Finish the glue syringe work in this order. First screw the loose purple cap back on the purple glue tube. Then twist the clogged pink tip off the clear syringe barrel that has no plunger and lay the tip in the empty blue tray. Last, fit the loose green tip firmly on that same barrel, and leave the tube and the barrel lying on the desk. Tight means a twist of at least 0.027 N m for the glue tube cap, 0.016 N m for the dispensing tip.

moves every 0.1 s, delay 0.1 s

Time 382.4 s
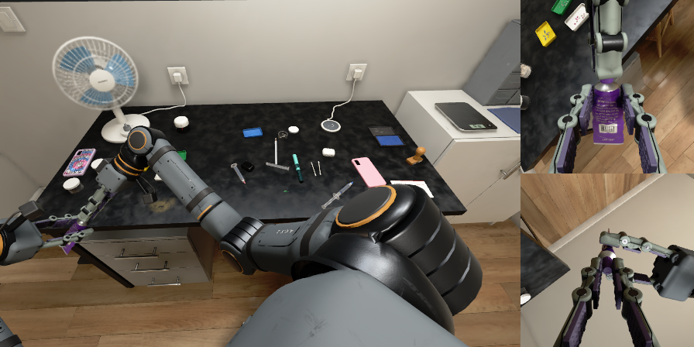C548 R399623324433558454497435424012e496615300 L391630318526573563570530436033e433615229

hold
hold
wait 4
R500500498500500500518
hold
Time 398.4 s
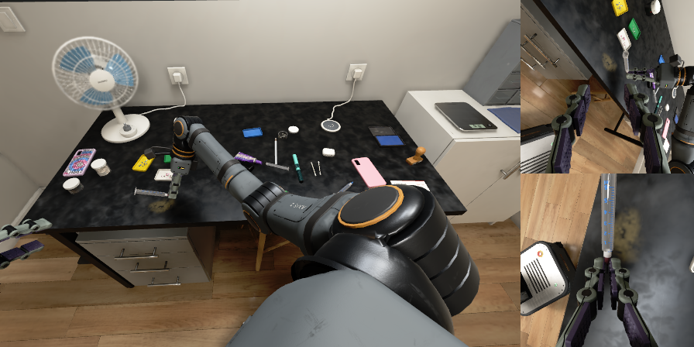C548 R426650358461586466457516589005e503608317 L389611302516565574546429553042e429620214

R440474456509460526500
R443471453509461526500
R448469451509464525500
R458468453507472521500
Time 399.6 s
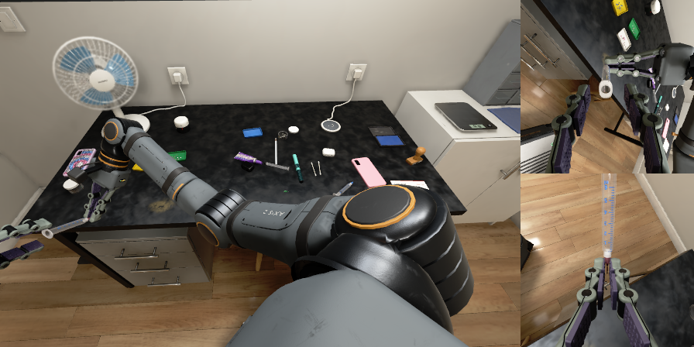C548 R396630328454573449413474542005e486601307 L389611302516565574546429553042e429620214

hold
hold
R502499499
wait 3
L502504504500500500494
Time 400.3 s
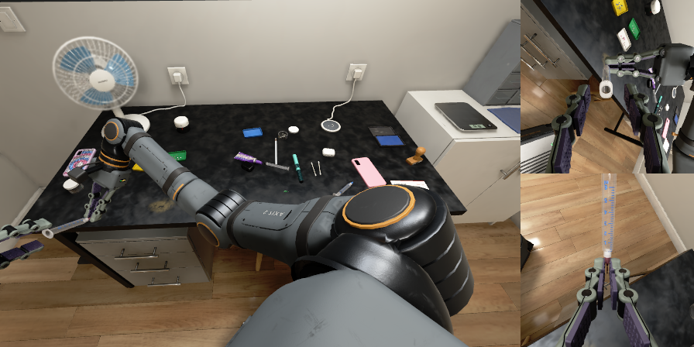C548 R396630328454573449413474542005e486601307 L389611302516565574546429553042e429620214

L503509510
R502499500 L505516518
L507520524
L507520523501500501500
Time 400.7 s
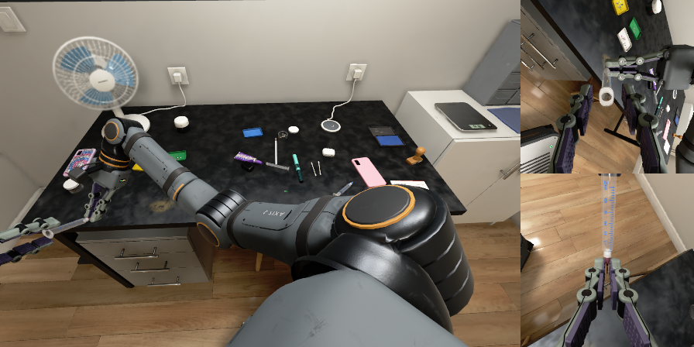C548 R396630328454573449413474542005e486601307 L390616308517565574546428552036e433620219

L506516519
L504510512
L503505506
L501502502
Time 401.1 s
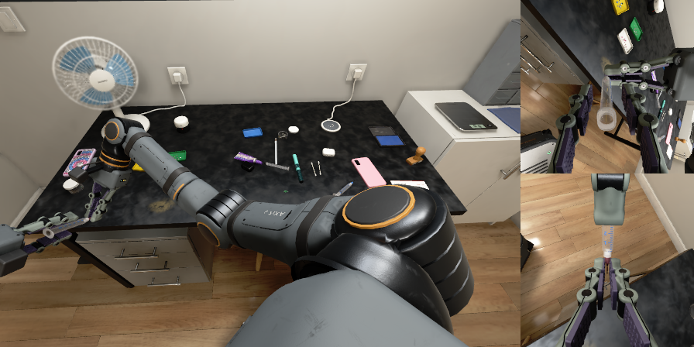C548 R396630328454573449413474542005e486601307 L392621313517565574547428552036e436621222

hold
hold
L501498500500500500472
hold
hold
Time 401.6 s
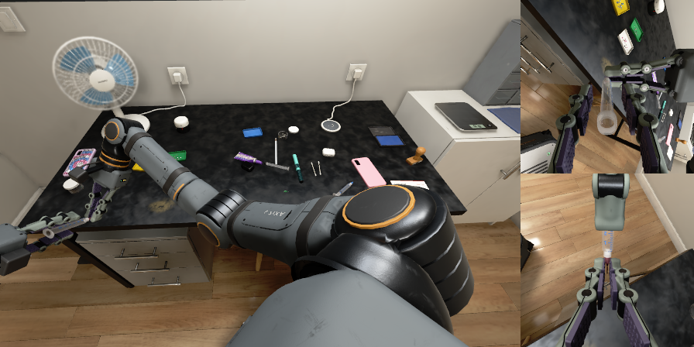C548 R396630328454573449413474542005e486601307 L392621314516565575547428552036e437621222

L501499499
hold
hold
hold
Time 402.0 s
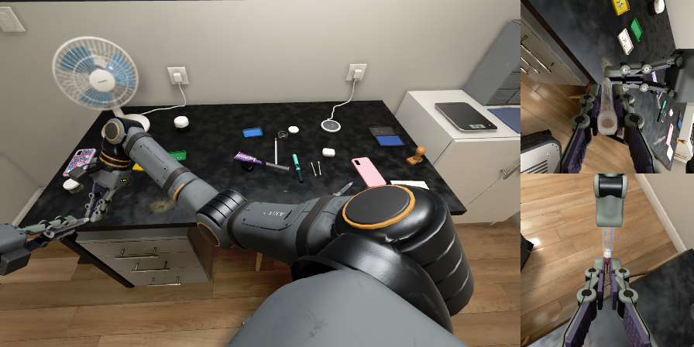C548 R396630328454573449413474542005e486601307 L392621314516565574547428552014e437620222

L501499499500500500494
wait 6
L501499500
hold
hold
L502498500499495494500
L502498499497489488500
L501498499495481479500
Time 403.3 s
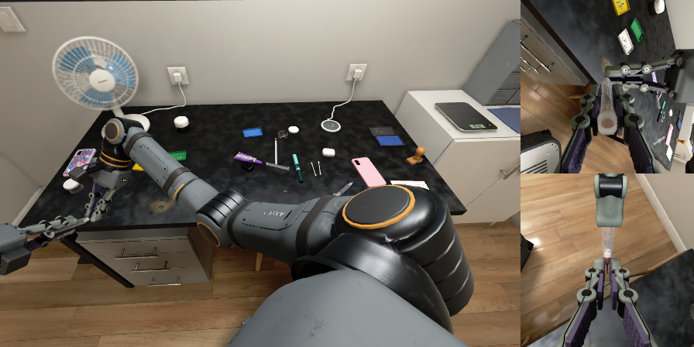C548 R396630328454573449413474542005e486601307 L392621314516565574545428553014e437620222

L501499499494475471500
L501499499493469464500
L501499499491465459500
L501498499490462456500
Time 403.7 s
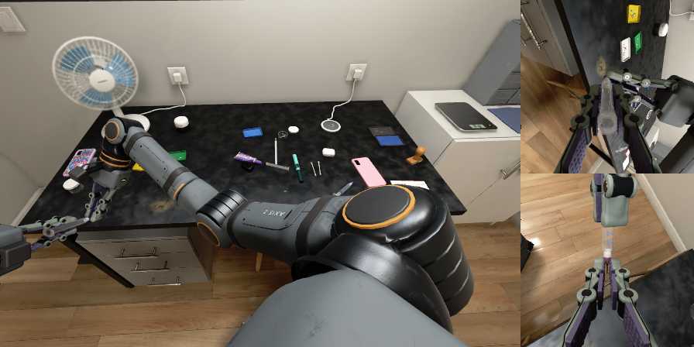C548 R396630328454573449413474542005e486601307 L392621314516565575495425566014e437621222

L501498499490461455500
L501498499491461455500
L501498499491461455500
L501498499491461455500
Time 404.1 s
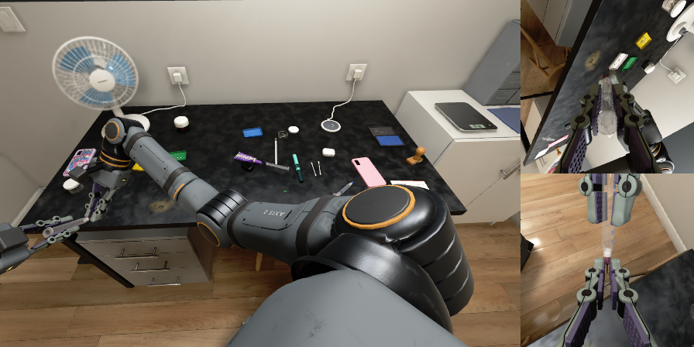C548 R396630328454573449413474542005e486601307 L392621313516565574429455555014e437621222

L501498499490461455500
L502498499491461455500
L502498499491461455500
L501498499491461455500
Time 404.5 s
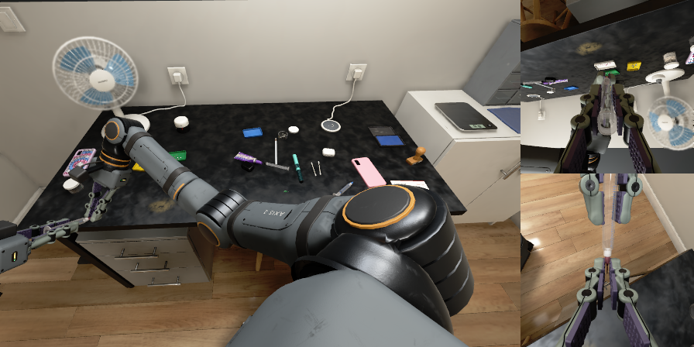C548 R396630328454573449413474542005e486601307 L392621313515566574401508513014e437621222

L501497499491461455500
L501497499491461455500
L501497499491460455500
L501497499491460455500
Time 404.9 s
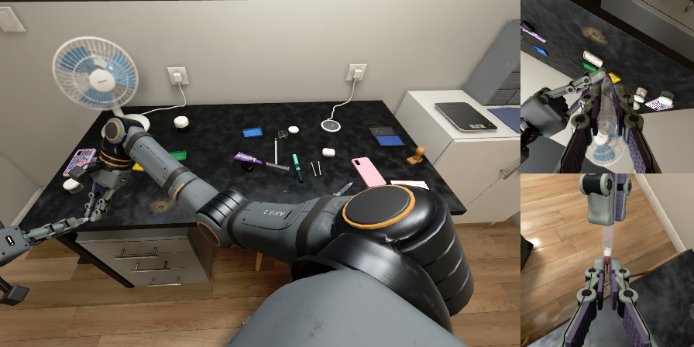C548 R396630328454573449413474542005e486601307 L392621313516566574426557465014e437620223

L501498499491461455500
L501498499492466460500
L500498498494472467500
L501498499496482480500
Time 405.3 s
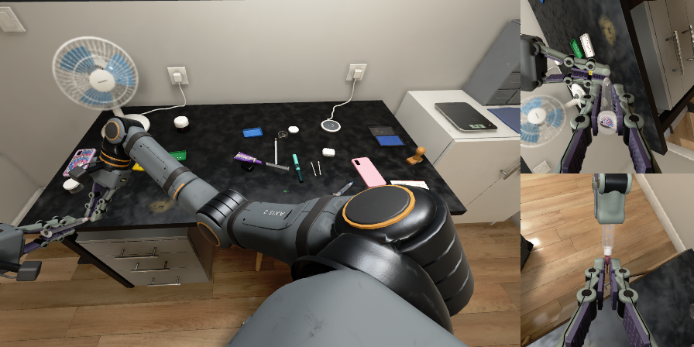C548 R396630328454573449413474542005e486601307 L392621313516566574479575437014e436620223

L501498499499491490500
hold
L501500499
hold
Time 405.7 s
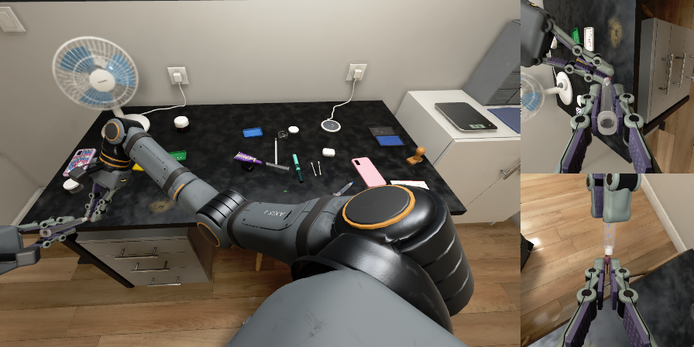C548 R396630328454573449413474542005e486601307 L392620313516565574504575434014e436620222

hold
hold
R501501502
R503504507
R506508518502501500500
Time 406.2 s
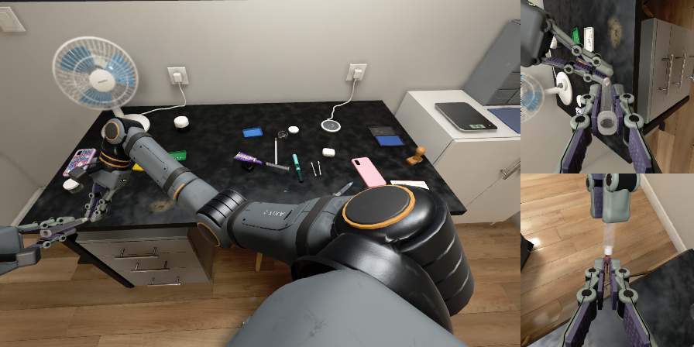C548 R396631329454573449413474542005e486601308 L392620313516565574503575434014e436620222

R510511530505501501500
R516510547511502502500
R521508560516502502500
R526503570520502502500
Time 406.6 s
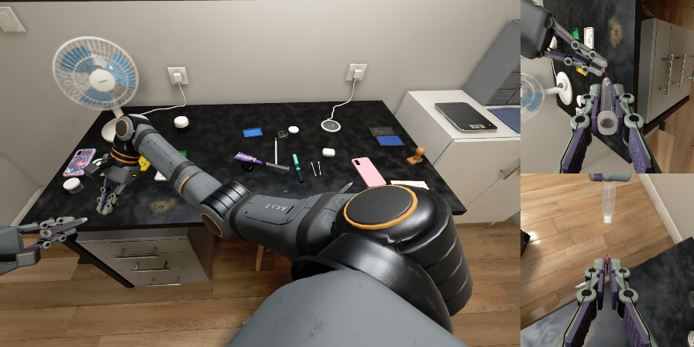C548 R400635341452576456414470541005e489599314 L392620313517565574503575434014e437620222

R529500572521502501500
R532497572522502501500
R534494572522502500500
R537492570522501499500
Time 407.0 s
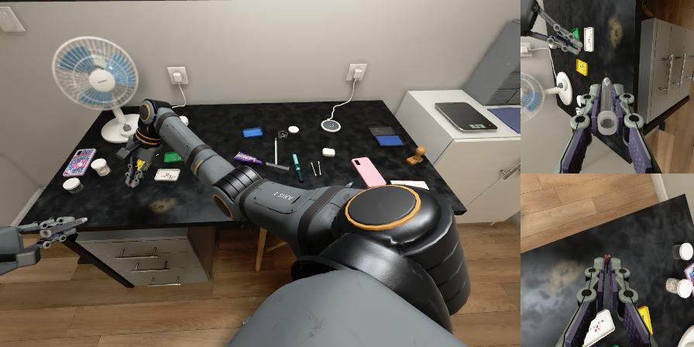C548 R410635367450584477415459533005e495596322 L392620313517565574503575434014e436620222

R540490570522501498500
R542487568522501497500
R545484567522500496500
R548482565521500495500
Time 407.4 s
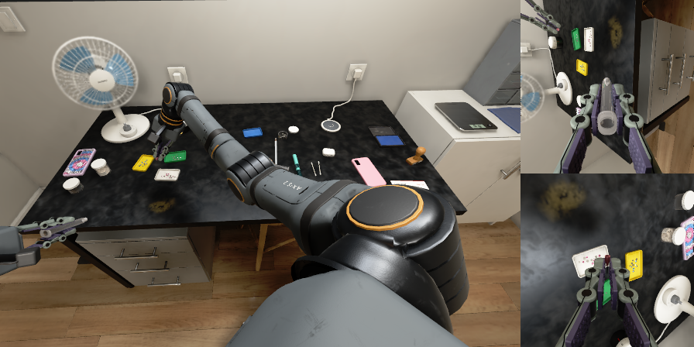C548 R424632392452588500414453522005e502593329 L392620313517565574503575434014e436620222

R550480563521500494500
R552478560521500494500
R553476558520500493500
R555474555520500492500
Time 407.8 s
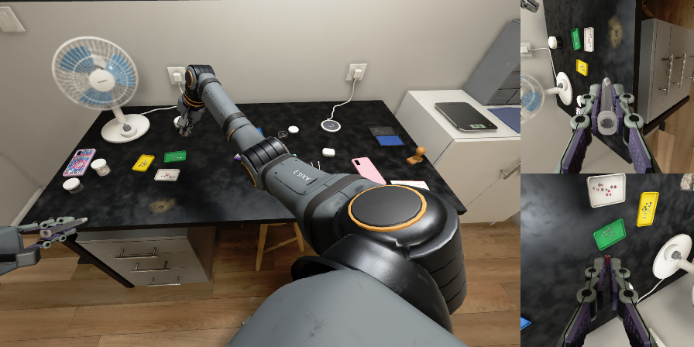C548 R439626413457588519412455512005e507590334 L392620313517565574503575434014e436620222

R556473552519500491500
R557471549518501490500
R558470546517501490500
R560468543517500489500
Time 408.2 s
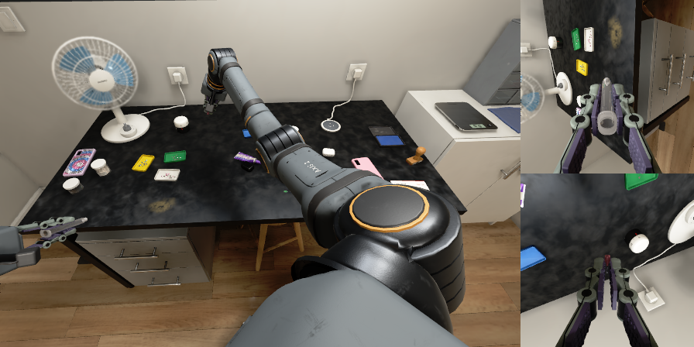C548 R461616435467585541407464501005e516584340 L392620313516565574503575434014e436620222

R561467540517500489500
R561467536516500488500
R559468533515501489500
R548473525512501490500
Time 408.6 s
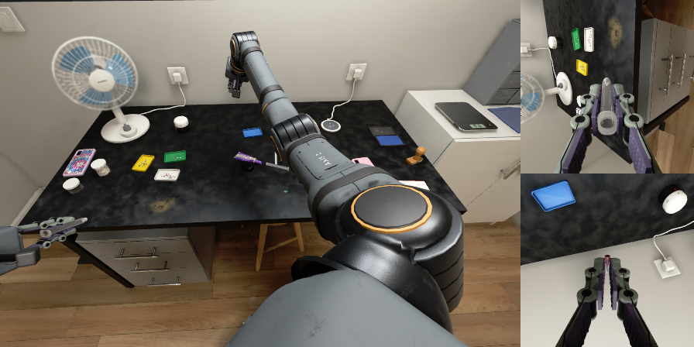C548 R480606448477580556403475495005e522581342 L392620313517565574503575434014e436620222

R534480517508501493500
R517488507
R507494502
R501498498501500499500
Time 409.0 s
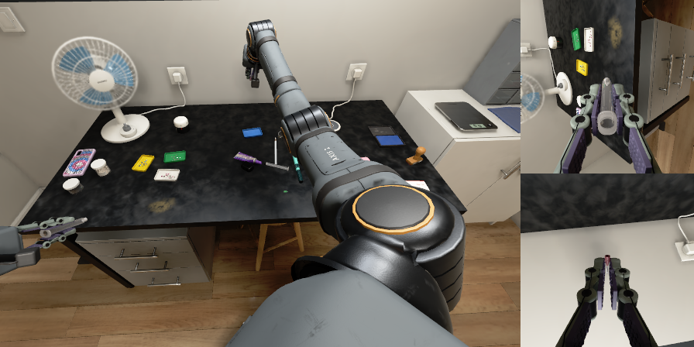C548 R494599456485575565401485494005e526578344 L391620313516565574503575434014e436620222

hold
hold
hold
hold
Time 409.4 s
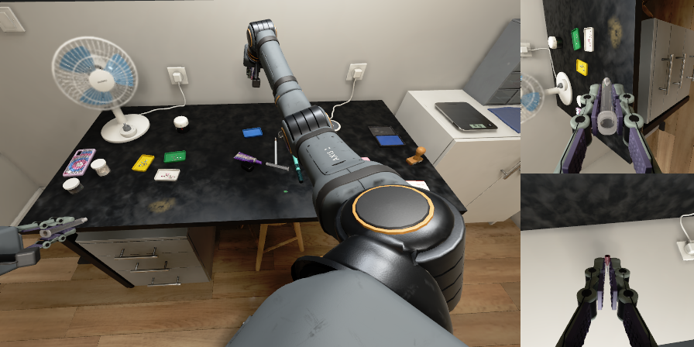C548 R494599456485574565401486494005e527578344 L391620313516565574503575434014e436620222

hold
hold
R499498496
hold
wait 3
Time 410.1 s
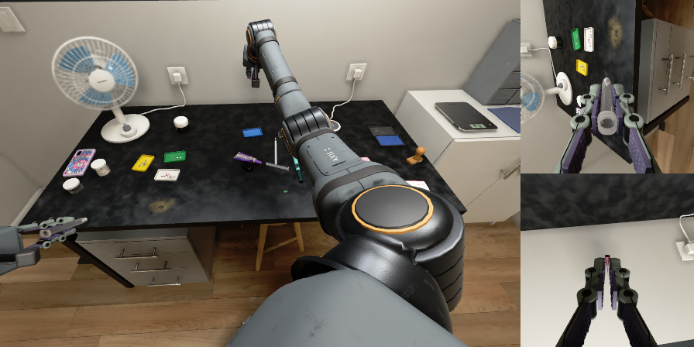C548 R494598455485574565401486494005e527579344 L391620313516565574503575434014e436620222

R500500498 L500501499
R500504498e497504500 L500505499e499505502
R500510498e497510500 L500511499e499511502
R500517498e498517500 L500517498e499518502
R500522498e498521500 L500522499e499521501
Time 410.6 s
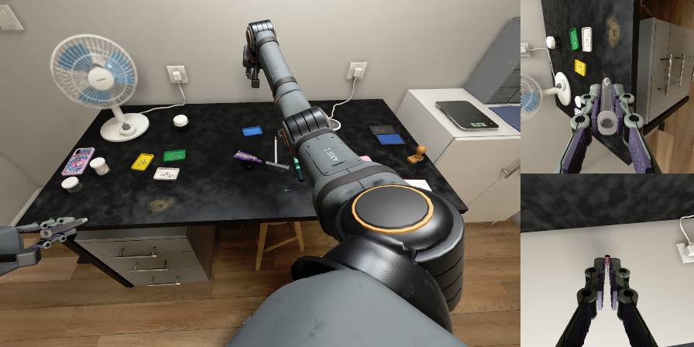C548 R494599456485574565401486494005e526578344 L391621313516565574503575434014e436620222

R500527498e499524500 L500527498e500524500
R501528498e499525500 L500529499e501525500
R501526498e498524500 L500527498e500525501
R501525498e498524500 L500526499e500525501
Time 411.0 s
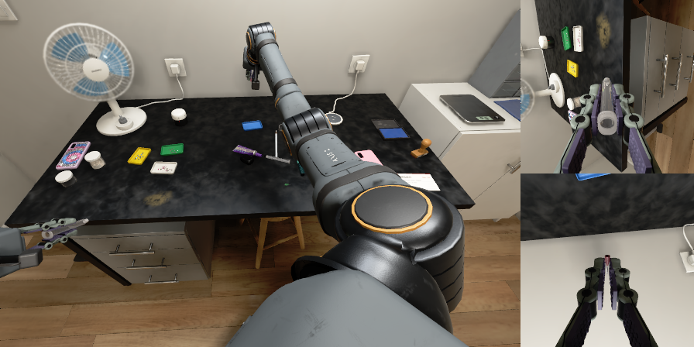C548 R494600456485574565401486494005e527578343 L391622313516565574503575434014e436620221

R500522498e498523500 L501523498e499524502
R500522498e498523500 L500523498e499524502
R500523498e498523500 L500524498e499524502
R500523498e498523500 L500524499e499524502
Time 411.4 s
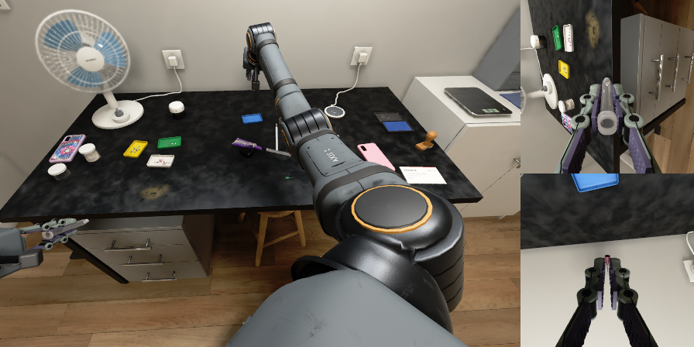C548 R494600456485574565401486494005e527578343 L391622313516565574503575434014e436620221

R500523498e498523500 L500524499e500524502
R500522498e498523500 L500523499e499524502
R501523498e498523500 L500523499e499524502
R501523498e498524500 L500524499e499524502
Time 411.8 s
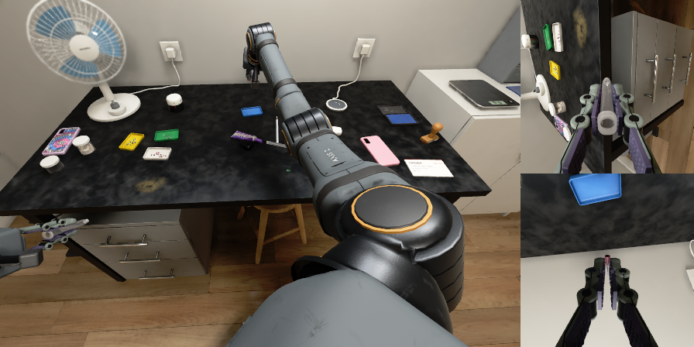C548 R494600456485574565401486494005e527579343 L391622313516565574503575434014e436621221

R501524498e498524500 L501525499e500524502
R500524498e498523500 L501524498e500524501
R500522498e498522500 L500522498e499523501
R500522498e498522500 L500522498e499523501
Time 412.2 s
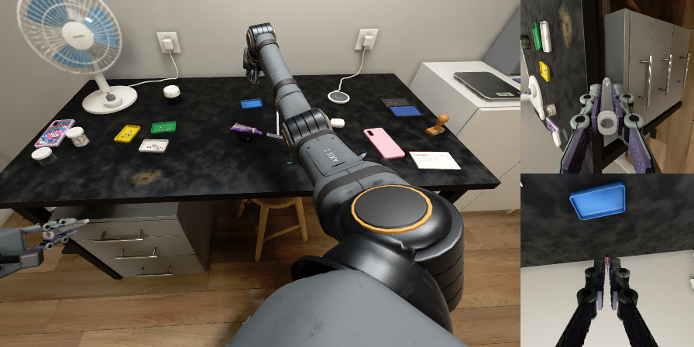C548 R494601456485574565401486494005e527579343 L391622313516565574503575434014e436621221

R500521498e498522500 L500522499e499523502
R500522498e498522500 L500523499e499523502
R500522498e498522500 L500523499e499523502
R500522498e498522500 L500523499e499523502
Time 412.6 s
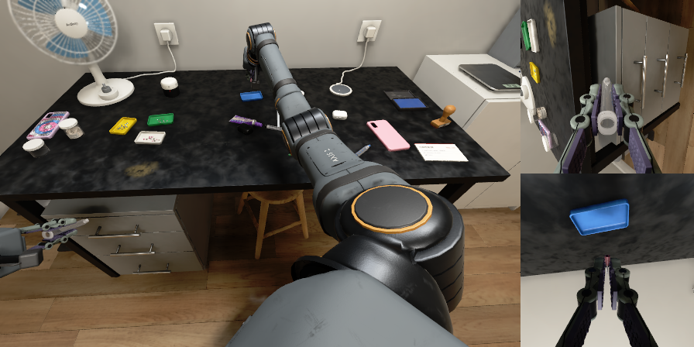C548 R494600456485574565401486494005e527578343 L391622313516565574503575434014e436620221

R500520498e498521501 L500521499e499523502
R500515498e497519501 L500516499e498522503
R501509498e497513501 L500510499e498515503
hold
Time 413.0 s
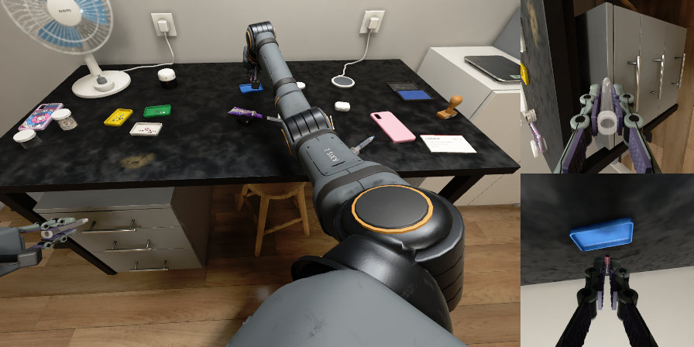C548 R494599456485574565401486494005e526578344 L391621313516565574503575434014e436620222

R501500498
hold
hold
hold
hold
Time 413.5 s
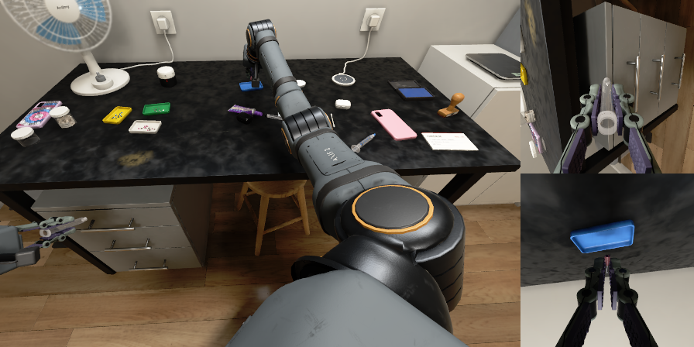C548 R494598456485574565401486494005e526578344 L391620313516565574503575434014e436620222

R500505500
R500511501
R499518503
R499521504
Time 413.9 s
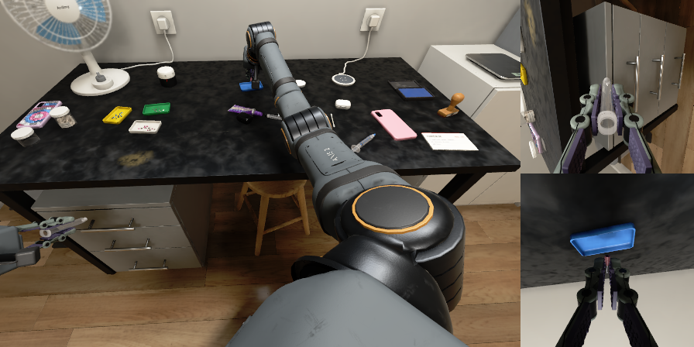C548 R494600456485574565401486494005e526578344 L391620313516565574503575434014e436620222

R499517503
R500510501
R500504500
R501501499500500501510
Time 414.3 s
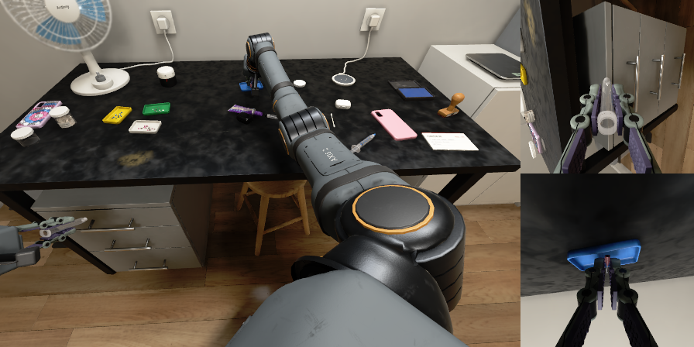C548 R493607458485574565401486494005e525578343 L391621313516565574503575434014e436620222

R500499498500500501509
hold
hold
hold
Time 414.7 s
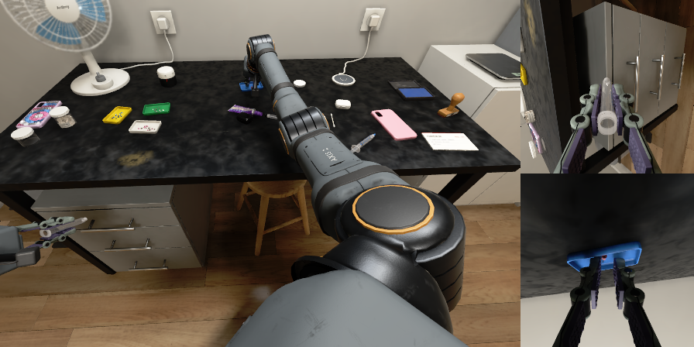C548 R493608458485574565401485494015e525578343 L391621313516565574503575434014e436620222

hold
R501492497
R501487496500502502500
R502484494498510508500
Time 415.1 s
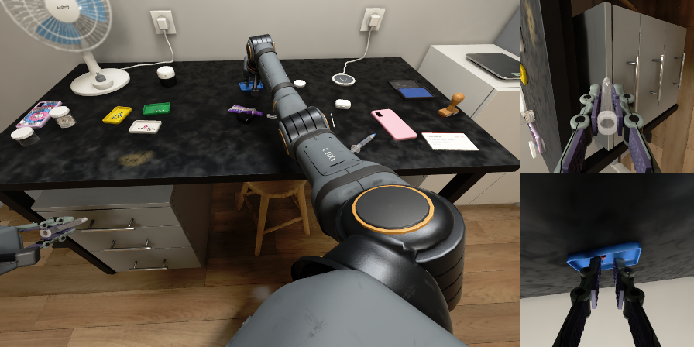C548 R493607458485574565401485494015e525579343 L391621313516565574503575434014e436620222

R503487491495520516500
R503491490492530524500
R503496490491536530500
R503498490490539533500
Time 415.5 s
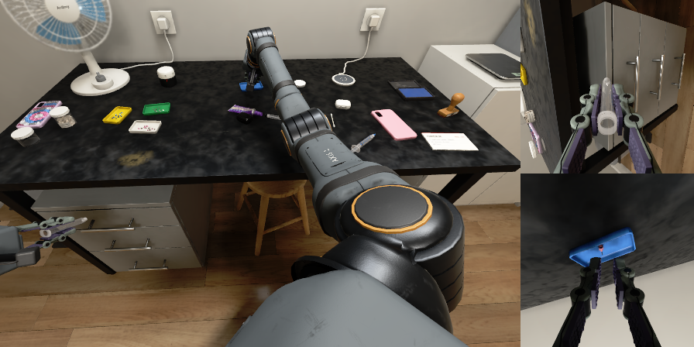C548 R494603456486575564406470515015e526579343 L391621313516565574503575434014e436620222

R503499489489540533500
R503499489489540533500
R502500490490538532500
R502504492492530525500
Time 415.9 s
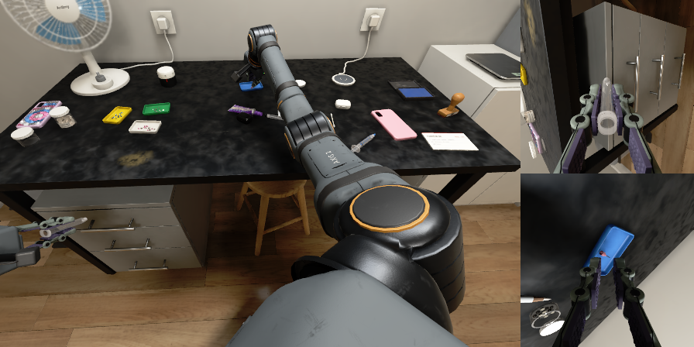C548 R495603452485578561450441563015e529582343 L391621313516565574503575434014e436620222

R502508494494521517500
R501509498498511509500
R499509501501505504500
R498505506504501502500
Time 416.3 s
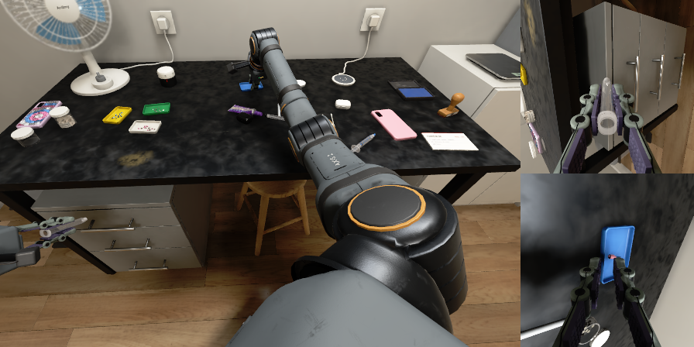C548 R496606451484578560479438576015e531583342 L391621313516565574503575434014e436620222

R497502509507500502500
R496499514510500503500
R496499516512500503500
R495499518513500503500
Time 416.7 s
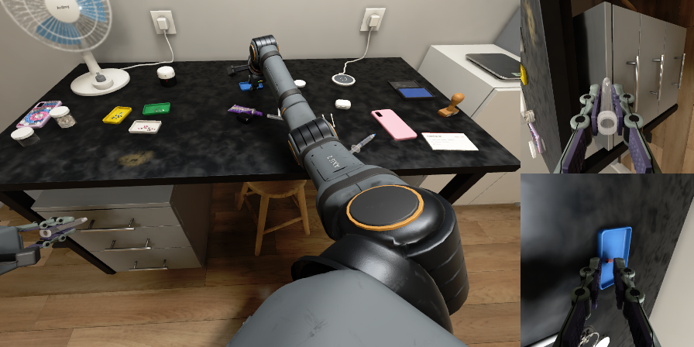C548 R495607454483574565481432571015e531584342 L391621313516565574503575434014e436620222

R495499519514500503500
R495499519515500504500
R494498519515500504500
R495498518516500504500
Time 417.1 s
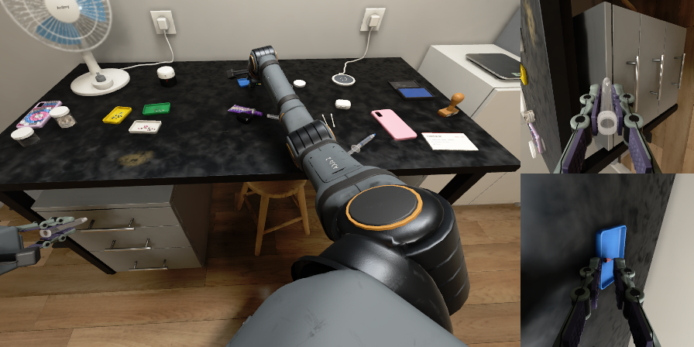C548 R492608462480559578485419557015e529586341 L391621313516565574503575434014e436620222

R495498518516500504500
R495499516515500504500
R496498514513500504500
R497498510511500503500
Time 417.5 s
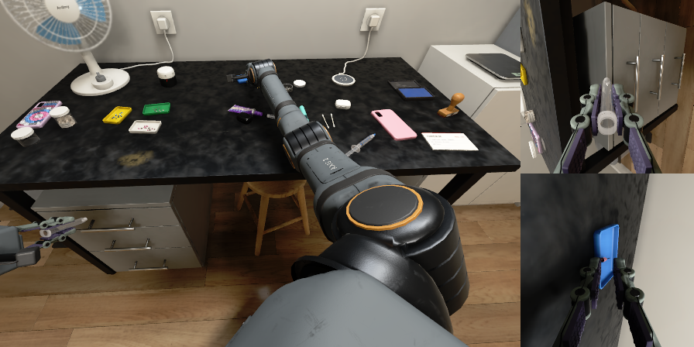C548 R490608469477543587489410542015e527585341 L391621313516565574503575434014e436620222

R498498507509500502500
hold
hold
R501497496
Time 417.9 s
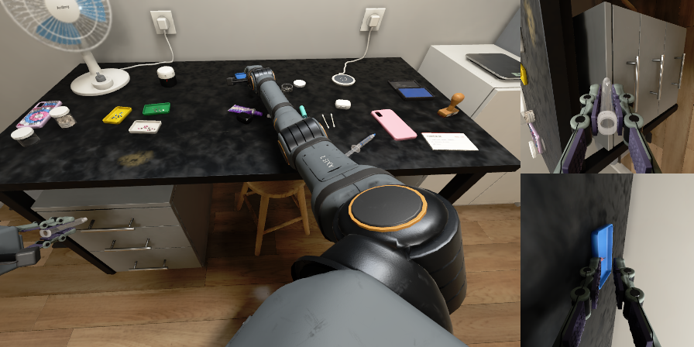C548 R490608472476534591491406533015e525584342 L391621313516565574503575434014e436620222

R501495494
R502495494
hold
hold
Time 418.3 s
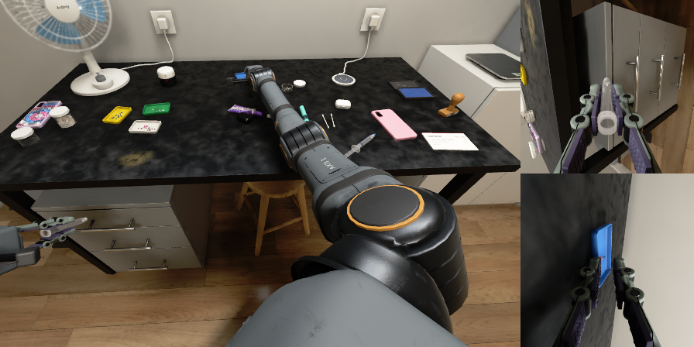C548 R490607471476534591492406533015e527586341 L391621313517565574503575434014e436620222

hold
R500497498
R500495498 L501497499
R500492498e499494500 L501493499e500494502
R500487497e499488500 L500488499e500488501
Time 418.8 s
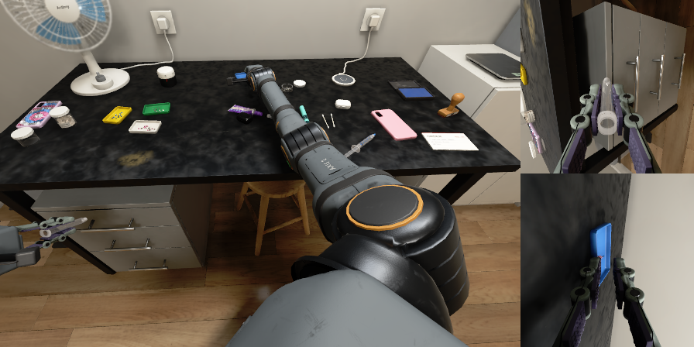C548 R490606471476534591491406533015e527586341 L391620313516565574503575434014e436620222

R500482497e498482500 L500483498e499482501
R500477497e498477500 L500479498e500478501
R500473498e498474501 L500475498e499475502
R500469498e499472501 L500470499e498473503
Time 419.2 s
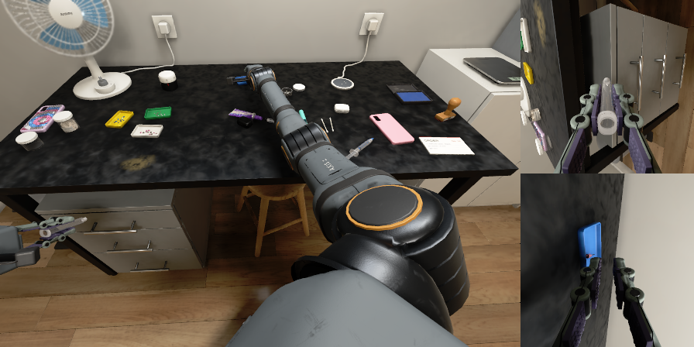C548 R490606471476534591491406533015e527587341 L391620313516565574503575434014e436620222

R501467498e499472501 L500467499e498472504
R501469498e499472501 L500469499e498473503
R501472498e498473501 L501473499e499474502
R500474498e498473501 L500475499500500500500e500475501
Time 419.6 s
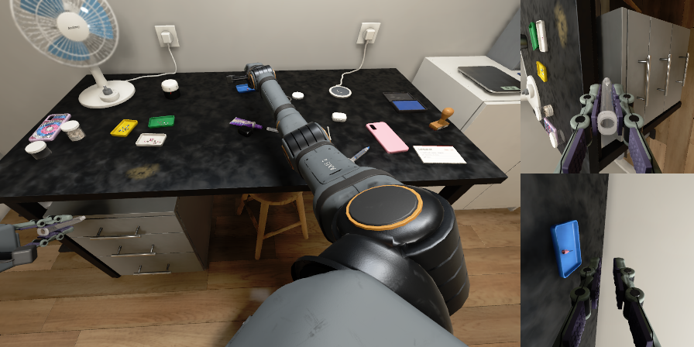C548 R490605471476534591492406533015e527586341 L391618313516565574503575434014e435620222

R500473498e498473501 L500475499e500474501
R500472498e498473501 L500474499e499474501
R500473497e498474500 L500475498e499475501
R500474498e498474500 L501475498e500475501
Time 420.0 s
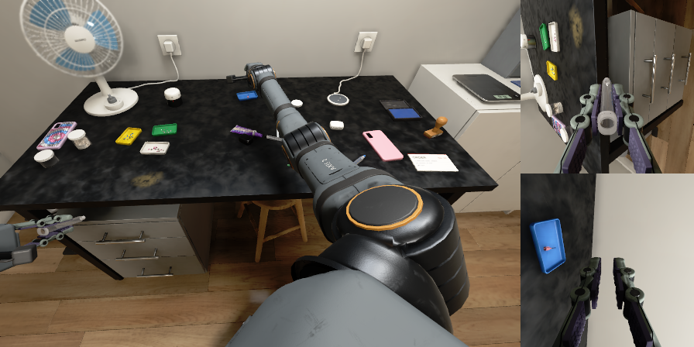C548 R490605471476534591492406533015e527585341 L391619313516565574503575433014e435619222

R500476498e498474500 L500476499e500475501
R500476498e498474501 L500476499e500475501
R500474497e498474500 L500475499e499475501
R501473497e498473500 L500474498e499474501
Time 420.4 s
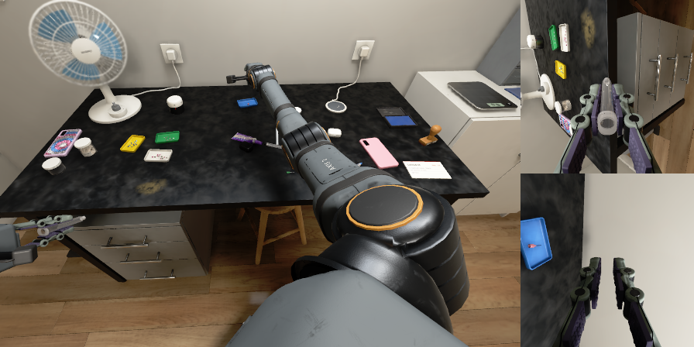C548 R490605471476534591492406533015e527586341 L391619313516565574503575433014e435620222

R501471498e498472501 L500473498e499473501
R501473498e498472501 L500474498e499474501
R500473498e498473501 L500474499e499474502
R500474498e498474501 L500475499e500475502
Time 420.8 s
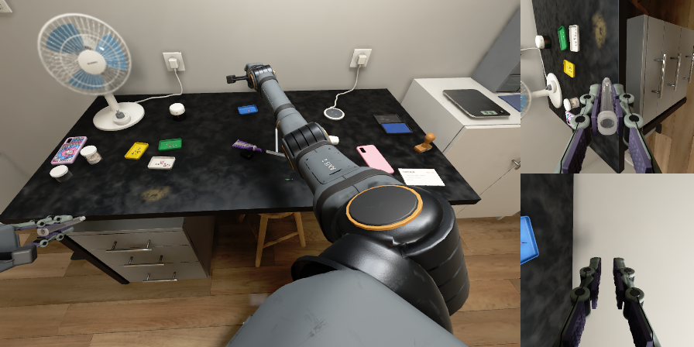C548 R490605471476534591491406533015e527586341 L391619313516565574503575433014e435620222

R500475497e498474500 L501476499e500475501
R500473497e498473500 L501474499e500474501
R501473497e498472501 L500473499e499473501
R501471498e498471501 L500472498e499473502
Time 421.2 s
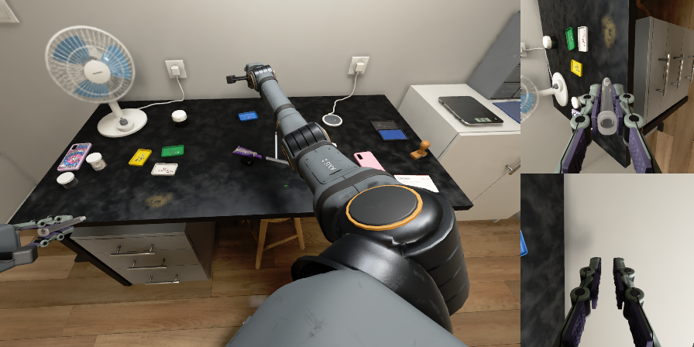C548 R490605471476534591492406533015e527585341 L392619313516565574503575434014e435619222

R501473498e497472501 L500475498e499474501
R500474498e497473501 L500475498e499475501
R500474497e498474501 L500475499e499475501
R500474497e498474500 L500475499e499474502
